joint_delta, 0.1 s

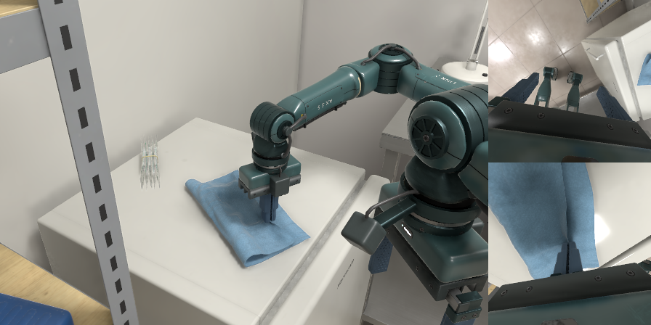R joints 104 73 -110 99 -87 84 -79, 435 -414 29, -1 -1 -100, -97 -24 1, 2. L joints 112 12 -83 86 -69 103 -103, 416 -5 233, 0 0 -100, 0 -100 0, 110. Torso joints 325. Camera 661 261 614, -21 -81 -54, -97 25 0

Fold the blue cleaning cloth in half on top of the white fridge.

R502523502523491491494503 L500500500501500500501500
